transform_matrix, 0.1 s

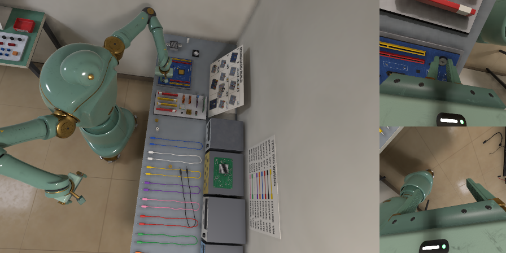R 300 -458 276, 0 0 -100, 0 -100 0, 110. L 351 354 36, 0 -1 -100, -94 -34 0, 19. Base. Camera 647 -355 1371, 0 34 -94, 91 40 14
right matrix: 1.000 -0.001 -0.001 0.300 -0.001 -1.000 0.000 -0.458 -0.001 0.000 -1.000 0.276; gripper: 0.110
left matrix: 0.341 -0.940 0.002 0.351 -0.940 -0.341 -0.008 0.354 0.008 0.001 -1.000 0.036; gripper: 0.019
base: 0.000 0.000 0.000

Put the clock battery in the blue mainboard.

right matrix: 1.000 -0.001 -0.002 0.300 -0.001 -1.000 0.000 -0.458 -0.002 0.000 -1.000 0.276
left matrix: 0.333 -0.943 0.002 0.352 -0.943 -0.333 -0.008 0.354 0.008 0.001 -1.000 0.035; gripper: 0.034
base: 0.000 0.000 -0.001
